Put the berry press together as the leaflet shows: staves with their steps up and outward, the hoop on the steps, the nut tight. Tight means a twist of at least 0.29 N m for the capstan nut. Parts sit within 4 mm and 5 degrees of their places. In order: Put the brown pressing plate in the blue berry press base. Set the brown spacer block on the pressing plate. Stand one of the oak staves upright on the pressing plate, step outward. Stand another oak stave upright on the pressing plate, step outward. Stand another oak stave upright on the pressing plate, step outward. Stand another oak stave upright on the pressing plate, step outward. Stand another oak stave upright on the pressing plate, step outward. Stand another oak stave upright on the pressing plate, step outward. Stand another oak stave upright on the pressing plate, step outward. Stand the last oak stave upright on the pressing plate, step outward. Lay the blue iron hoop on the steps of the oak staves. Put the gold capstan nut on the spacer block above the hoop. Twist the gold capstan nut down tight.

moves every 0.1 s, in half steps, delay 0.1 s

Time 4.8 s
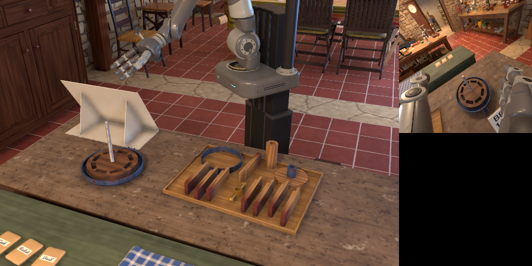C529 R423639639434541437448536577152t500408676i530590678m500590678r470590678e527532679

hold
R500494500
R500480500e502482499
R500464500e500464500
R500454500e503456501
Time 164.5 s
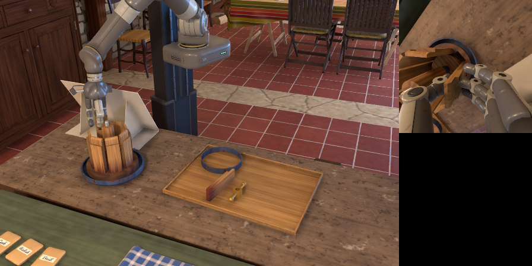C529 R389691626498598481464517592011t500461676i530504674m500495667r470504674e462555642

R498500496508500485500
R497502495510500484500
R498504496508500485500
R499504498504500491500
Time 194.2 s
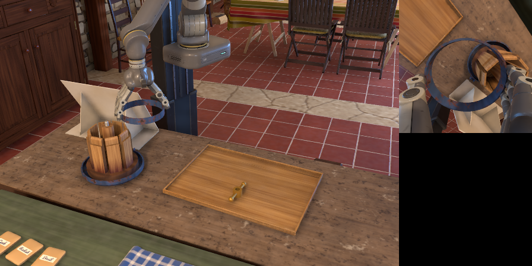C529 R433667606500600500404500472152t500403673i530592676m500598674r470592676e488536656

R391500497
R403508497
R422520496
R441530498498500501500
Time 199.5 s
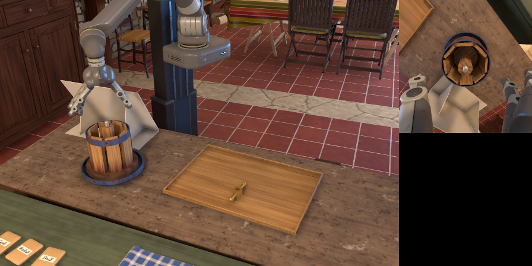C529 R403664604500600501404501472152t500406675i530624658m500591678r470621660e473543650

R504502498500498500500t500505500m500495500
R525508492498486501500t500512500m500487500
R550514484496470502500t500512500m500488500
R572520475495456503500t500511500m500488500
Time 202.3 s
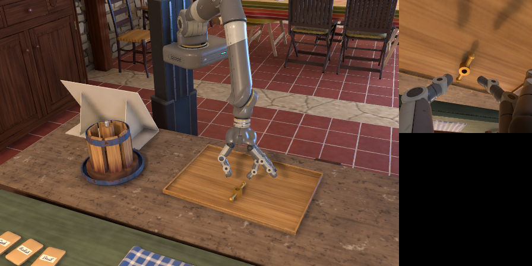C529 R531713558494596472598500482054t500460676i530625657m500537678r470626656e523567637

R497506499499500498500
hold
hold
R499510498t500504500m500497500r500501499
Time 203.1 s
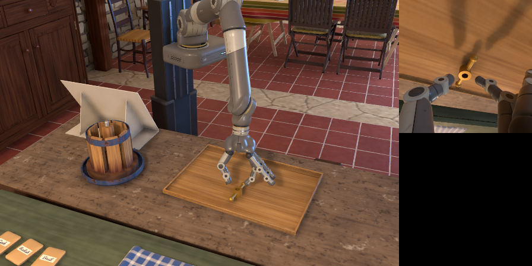C529 R530721556495596472598500482038t500466675i530622659m500527676r470621661e522575633

R498532492t500498501i500503497m500506502r500504496
R497526495r500504496
R499518494m500509502
R498510496i500504496
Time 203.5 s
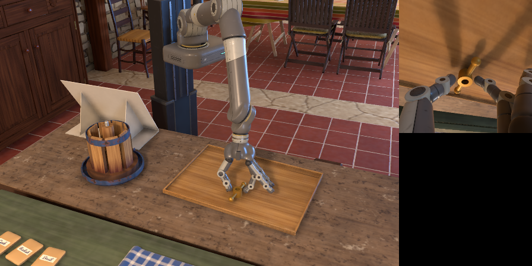C529 R529727555495596471598500482043t500465676i530621660m500532678r470621661e522580630

Rm500502500
Ri500505496
hold
Rt500504500i500503497m500495500r500504496
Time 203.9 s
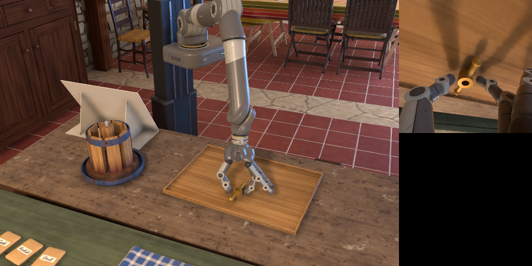C529 R529727554495596471598500482046t500465676i530623658m500534678r470621660e522581630

Rt500512500m500488500
Rm500488500
Rt500512500m500489500r500504496
Rt500504498i500498502m500491497r500503497
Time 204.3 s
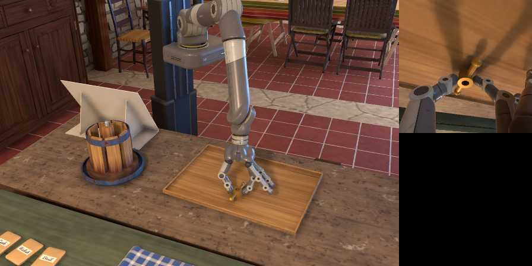C529 R529727554495596471598500482029t500473676i530625657m500526679r470620661e522580630

Rt500512495i500493506m500479491r500500499
Rt500519491m500467484r500496503
Rt500521491i500492506r500494505
R500496500t500522492i500492506m500467486r500495504
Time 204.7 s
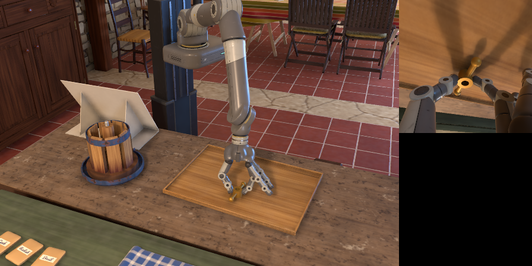C529 R529727554495596471598500482027t500474675i530618662m500523678r470613667e522581630

R500484500i500492506r500496502
R500468500i500492505r500497502e505476511
R498446501500502500500i500492505m500467485e504460518
R496428504500504500500i500492505r500494504e496446522
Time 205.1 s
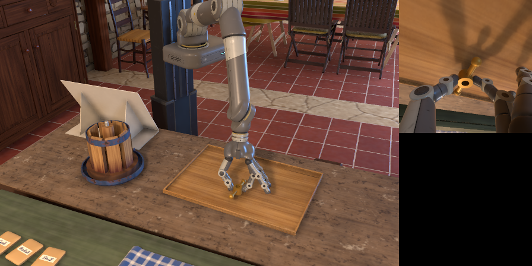C529 R529721555495596471598500482026t500474675i530608669m500524678r470609669e523576632

R483416506500506500500i500492505r500495503
R466416513501508502500i500492505r500497502
R445426523501510502500
R428436530500510500500i500495502r500498501
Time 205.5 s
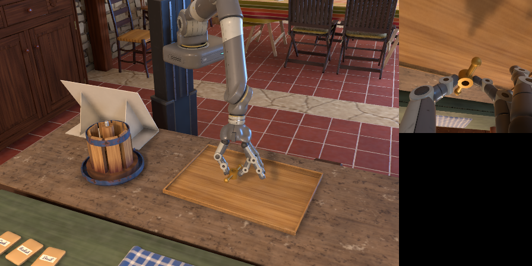C529 R522704557493596471597500476026t500474675i530600674m500524678r470606672e519561639

R411446536502510499500i500498501r500499500
R402454540502510499500
R396458543501512502500i500497501r500498501
R398458542501512502500i500498501r500496502
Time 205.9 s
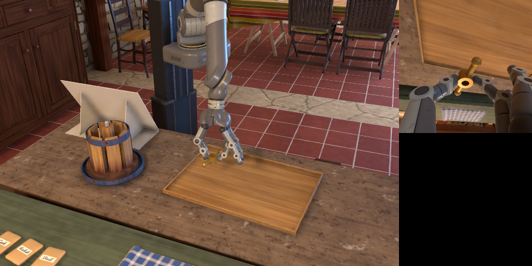C529 R501693566491596472595500469026t500474675i530597676m500524678r470604672e507549645

R400456541501510502500
R396458543500510500500i500499500
R396458543502512499500r500497501
R398456542503512501500
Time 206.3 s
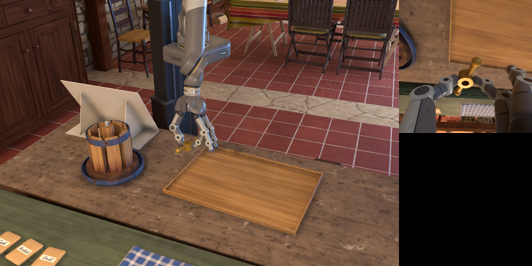C529 R478684575489596473592499461026t500474675i530594676m500524678r470600674e493539652

R398456542501510502500r500497501
R398458542500510500500r500496501
R398458542500512500500
R398458542501512502500
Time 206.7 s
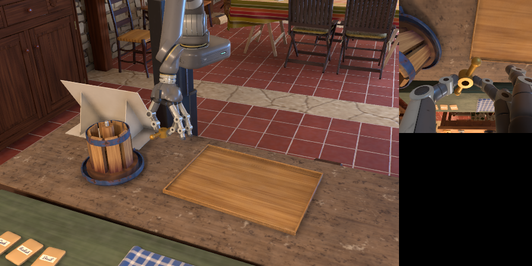C529 R456675584487596474589499454026t500474675i530594676m500524678r470595676e481532662

R400458541501510502500
R398460542502510499500
R396466543500512500500
R395474541500512500500
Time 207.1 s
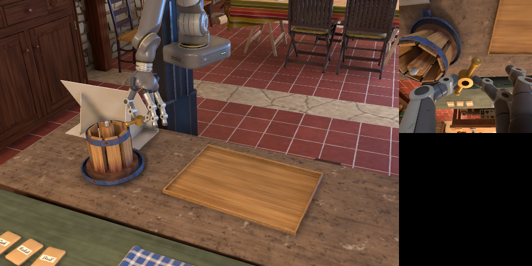C529 R433667593485596475584500447026t500474675i530594676m500524678r470594676e472528671

R400488541500510500500
R402498540501510502500
R415508536501508502500
R431512528500506500500
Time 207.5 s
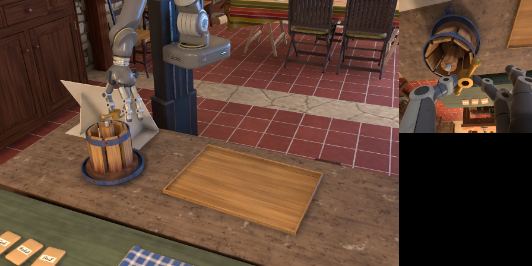C529 R412666601483596477581500441026t500474675i530594676m500524678r470594676e462529674

R452514520500504500500
R470512513
R488508508
hold
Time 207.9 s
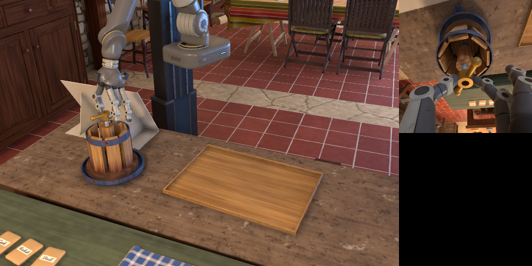C529 R404669604483596477579500439026t500474675i530594676m500524678r470594676e457531674

hold
hold
R500502500
R499506503497500499500
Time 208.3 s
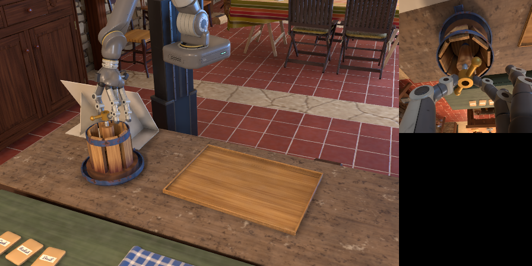C529 R404670605482596477580500439026t500474675i530594676m500524678r470594676e457531674

R498508505
R498508505
R499510503
R500510500499500498500
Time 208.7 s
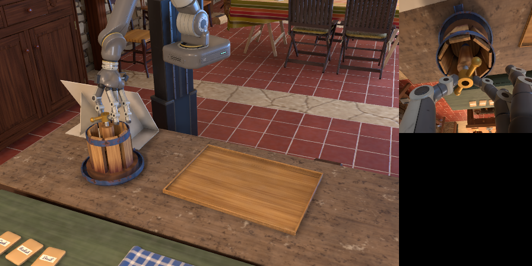C529 R404672605483596476580499439026t500474675i530594676m500524678r470594676e455532674

R500508500
R500506500
R503506501
R500504500498502501500
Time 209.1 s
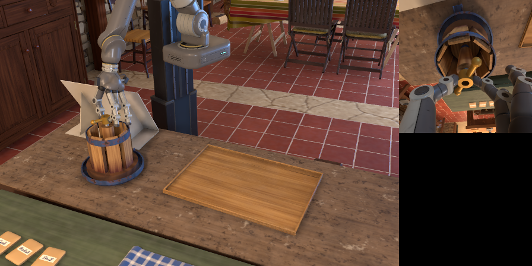C529 R404674605484596476580498439026t500474675i530594676m500524678r470594676e454533673

R500502500498510501500
R502502499500520500500
R501502497502532499500
R501502497502540499500
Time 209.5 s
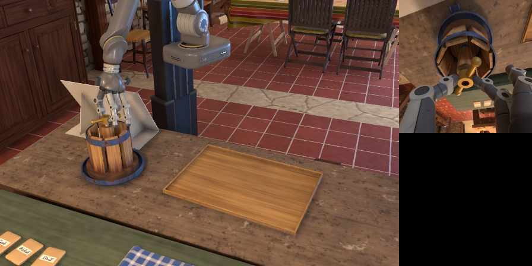C529 R404674605481595477572498431026t500474675i530594676m500524678r470594676e456533672

R501502497501544502500
R501502497501546502500e556512452
R499502498500548500500
R499502498500548500500
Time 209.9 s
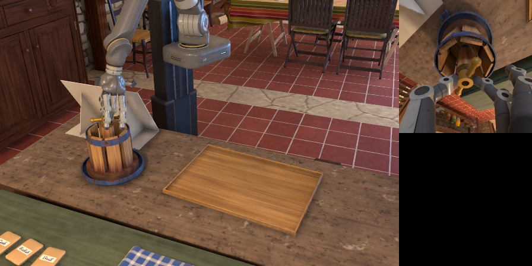C529 R404674605474596486541498409026t500474675i530594676m500524678r470594676e469535661

R499502498501546502500
R497502499503542501500
R498502501503534501500
R498502501500526500500
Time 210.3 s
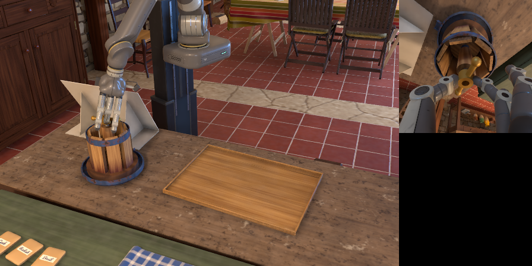C529 R404674605471596494514498401026t500474675i530594676m500524678r470594676e476538655

R498502501500514500500
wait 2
Rt500516495m500474490
Rt500505498m500491497
Rt500499500m500501500
Rt500498500m500502500
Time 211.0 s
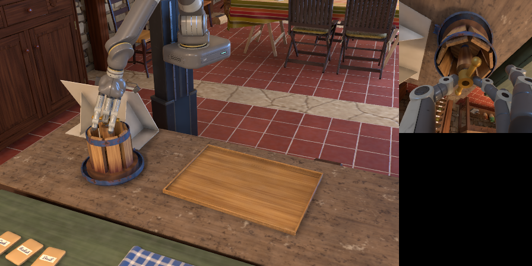C529 R404674604471595497505498400028t500474675i530594676m500525678r470594676e478539653

R498498501t500497500m500503500
R502494499t500496500m500503500
R502490499t500487500i500514493m500512499r500514493
R502488499t500480500i500520489m500519499r500517491
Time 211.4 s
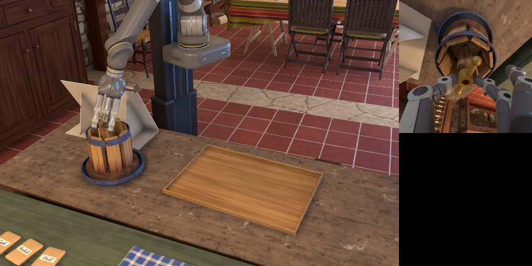C529 R404673605471595497505498400038t500469675i530596675m500530678r470596675e479539653

R501488497497502499500t500474500i500522487m500525500r500521488
R502488495495502498500t500471500i500516489m500527500r500515490
R502488495492502497500t500473500i500512491m500528500r500512491
R501488493491504496500t500470500m500528500r500509493
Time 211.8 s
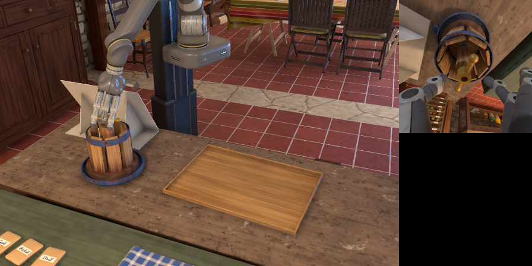C529 R404671604471596494504495400090t500443676i530618663m500556678r470616664e479538655

R502488490488504495500t500469500i500505496m500526500r500507495
R504490489487504496500t500478501m500520500
R504490491487506496500t500489500m500512499
R503488492487506493500t500496500
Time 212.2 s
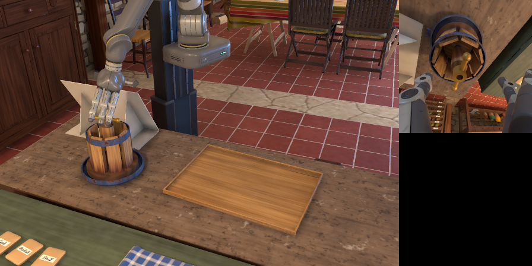C529 R405668601475596486499485401152t500411677i530624658m500589678r470625657e475534660

R502490490487504493500t500496499i500501499m500502500
R502490490487504493500
R503490492487504493500
R503490492487504496500i500502498
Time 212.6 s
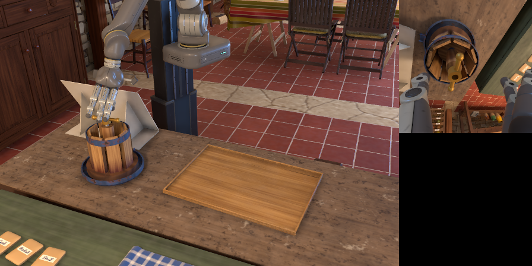C529 R406666599479595478495476403152t500407676i530623659m500591678r470625657e471532664

R502490490486506494500
R503490492487504493500
R501492493487504493500
R501490493487504493500
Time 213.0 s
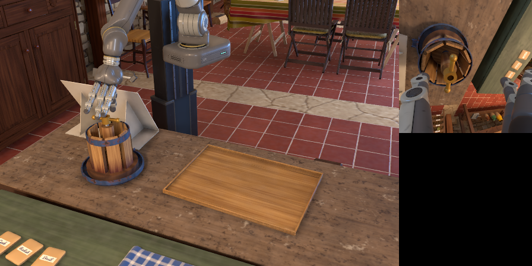C529 R406664597482594471491469405152t500407676i530623659m500591678r470625657e468531668

R501490493487504493500
R501492493487504493500
R501494493488504490500
R501494493488504490500
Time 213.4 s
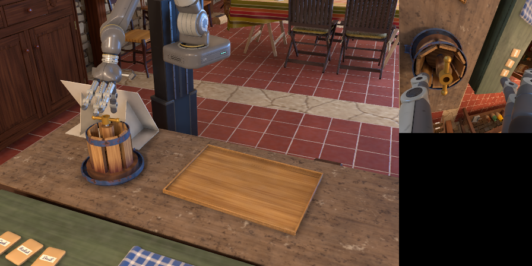C529 R407662595487591462485460410152t500407676i530623659m500591678r470625657e462529674

R502498490490504494500
R505502488491504496500
R507510487494502496500
R505514484496502497500
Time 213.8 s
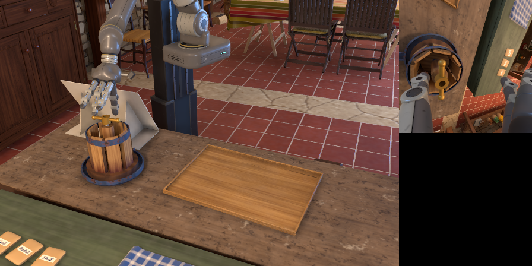C529 R407662593489590457481456412152t500407676i530623659m500591678r470625657e459529675

R510516462
R510516439
R492510430
R468502436
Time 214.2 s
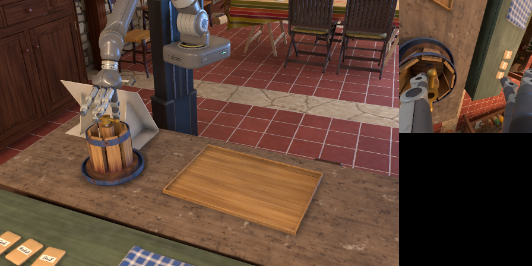C529 R409666583490589456480455413152t500406675i530623659m500591678r470624657e458533670

R445500456497500499500t500502501
R428500480
R426500513t500503501
R436500541
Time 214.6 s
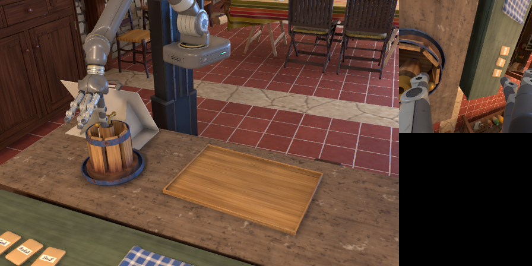C529 R395666576490589456480455413152t500407676i530623659m500591678r470624657e451540663

R460498563
R486500574
R518500572t500498499
R544500561t500497498
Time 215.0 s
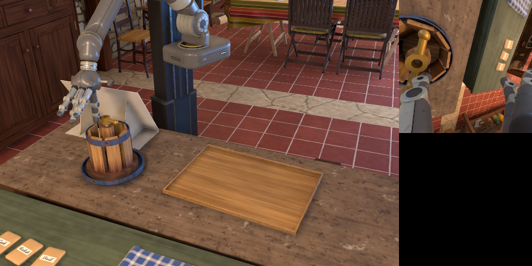C529 R390666590490589455480454413152t500411677i530623659m500591678r470624657e447536672

R564500535t500496498
R573502508t500496498
R571504476
R559502457502500499500t500498499
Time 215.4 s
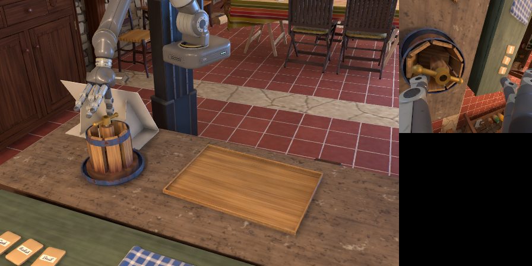C529 R403666594490589455480454413152t500407675i530623659m500591678r470624657e451532677

R533500468
R512500487
Rt500501501
hold
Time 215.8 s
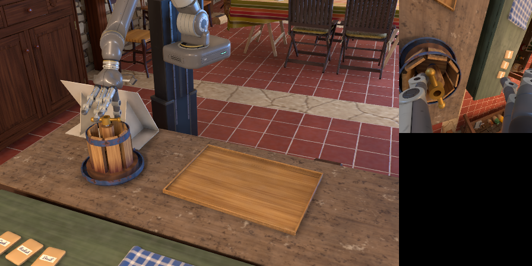C529 R409666589490589456480455413152t500406675i530623659m500591678r470624657e456532673

R499500494
R499500467
R492500439t500502501
R472502431
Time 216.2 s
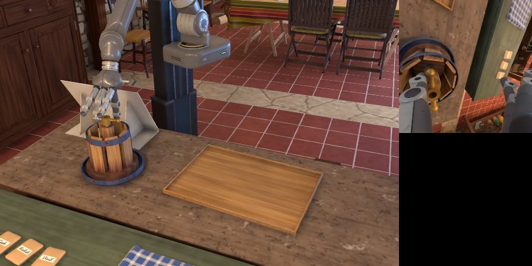C529 R408666583490589456480455413152t500405675i530623659m500591678r470624657e457534668

R450502445
R432500476t500504502e477528476
R424498505
R434498533
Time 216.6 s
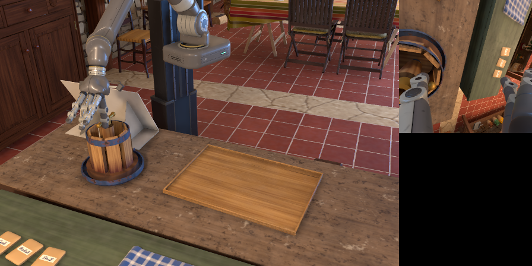C529 R395667576490589456480455413152t500408676i530623659m500591678r470624657e452541662

R452500555
R480500572
R508500574t500499499
R538500562
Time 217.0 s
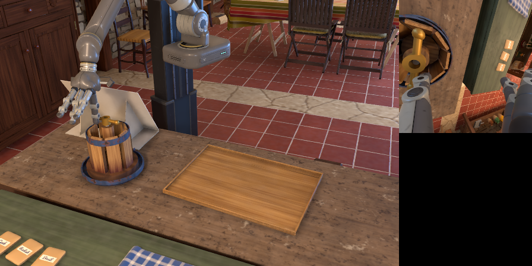C529 R389667588490589456480454413152t500410677i530623659m500591678r470624657e448539668

R560500544t500497498
R572502515t500496498
R574502487t500496498
R562502458t500497499
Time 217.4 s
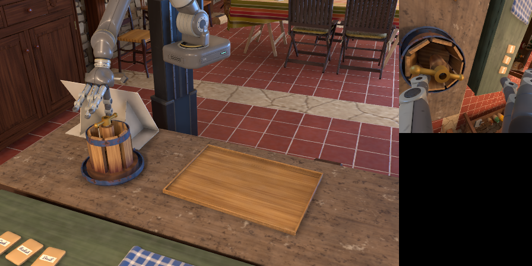C529 R402667595490589455480454413152t500408676i530623659m500591678r470624657e451533676

R541502435t500498499
R511502428
R482500428
R454500445t500502501
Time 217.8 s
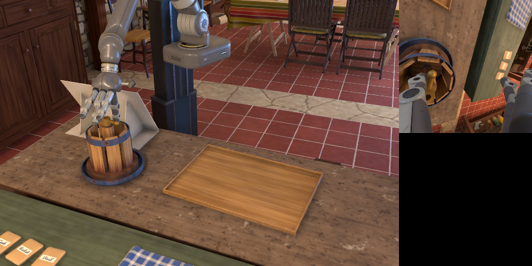C529 R408667581490589456480455413152t500404674i530623659m500591678r470624657e457534668

R434500466
R427500496t500503502
R428500525t500503502
R445500552t500503502
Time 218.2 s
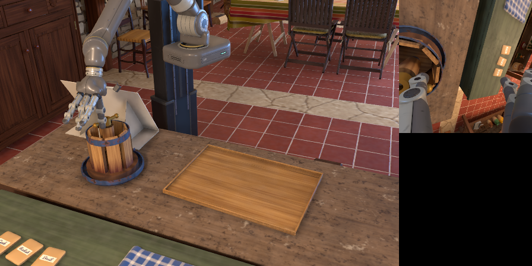C529 R393668577490589456480455413152t500407676i530623659m500591678r470624657e450541662

R470500569
R502500575
R530500568t500499499
R555500548t500497499
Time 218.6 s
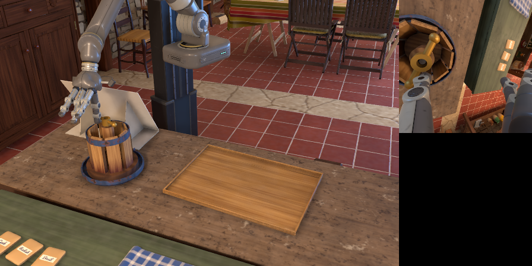C529 R390668590490589455480454413152t500410678i530623659m500591678r470624657e447538670

R571500525t500497498
R575502494t500496498
R567502464
R545502442
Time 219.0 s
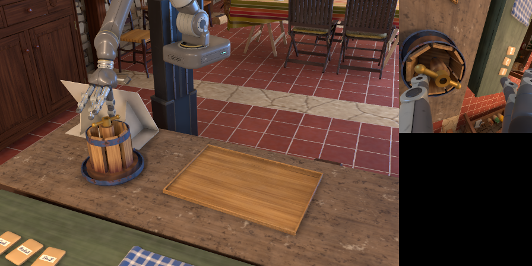C529 R405668593490589455480454413152t500407676i530623659m500591678r470624657e452532676

R520502428
R488502428
R461500437
R438500462t500502501
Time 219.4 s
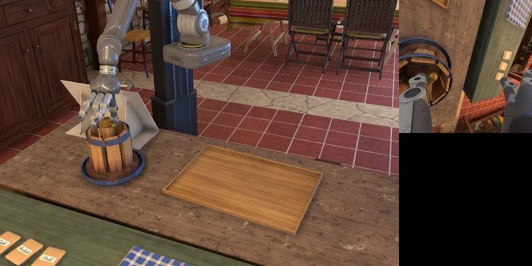C529 R405668577490589456480455413152t500405675i530623659m500591678r470624657e456538663

R425500488t500503501
R427500519
R437500545t500503501
R463500565e478486536
